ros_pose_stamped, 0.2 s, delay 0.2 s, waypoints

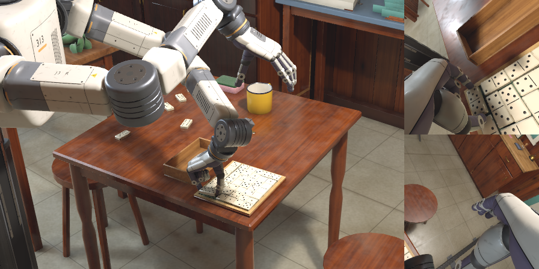R 625 17 374, 0 0 -100, 100 0 0, 96, tips 15 -12 123, 21 106 124, 4 106 125, -13 107 122, -28 104 102. L 474 81 31, 6 -4 -100, 90 -44 7, 29, tips 15 -16 124, 15 -77 125, 6 -45 63, -10 -43 56, -22 -41 51. Base. Camera 687 -1289 983, -14 86 -49, 99 13 -5
right_pose: {position: {x: 0.6248, y: 0.0169, z: 0.3744}, orientation: {x: 0.707, y: 0.707, z: 0.000, w: 0.000}}
right_gripper: {position: 0.0960}
right_thumb: {thumb_x: 0.0149, thumb_y: -0.0120, thumb_z: 0.1231}
right_index: {index_x: 0.0211, index_y: 0.1056, index_z: 0.1242}
right_middle: {middle_x: 0.0039, middle_y: 0.1063, middle_z: 0.1253}
right_ring: {ring_x: -0.0126, ring_y: 0.1067, ring_z: 0.1216}
right_little: {little_x: -0.0281, little_y: 0.1044, little_z: 0.1022}
left_pose: {position: {x: 0.4742, y: 0.0813, z: 0.0313}, orientation: {x: 0.848, y: 0.529, z: 0.017, w: 0.033}}
left_gripper: {position: 0.0293}
left_thumb: {thumb_x: 0.0150, thumb_y: -0.0164, thumb_z: 0.1241}
left_index: {index_x: 0.0153, index_y: -0.0768, index_z: 0.1254}
left_middle: {middle_x: 0.0064, middle_y: -0.0447, middle_z: 0.0626}
left_ring: {ring_x: -0.0100, ring_y: -0.0425, ring_z: 0.0561}
left_little: {little_x: -0.0218, little_y: -0.0415, little_z: 0.0509}
base: {forward: 0.0000, left: 0.0000, turn_left: 0.000}

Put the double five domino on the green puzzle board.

right_pose: {position: {x: 0.6248, y: 0.0170, z: 0.3747}, orientation: {x: 0.707, y: 0.707, z: 0.000, w: 0.000}}
left_pose: {position: {x: 0.4734, y: 0.0819, z: 0.0296}, orientation: {x: 0.845, y: 0.534, z: 0.020, w: 0.033}}
left_gripper: {position: 0.0381}
left_thumb: {thumb_x: 0.0149, thumb_y: -0.0096, thumb_z: 0.1243}
left_index: {index_x: 0.0155, index_y: -0.0836, index_z: 0.1256}
left_middle: {middle_x: 0.0064, middle_y: -0.0442, middle_z: 0.0650}
left_ring: {ring_x: -0.0100, ring_y: -0.0426, ring_z: 0.0575}
left_little: {little_x: -0.0216, little_y: -0.0415, little_z: 0.0524}
base: {forward: 0.0001, left: -0.0001, turn_left: 0.000}
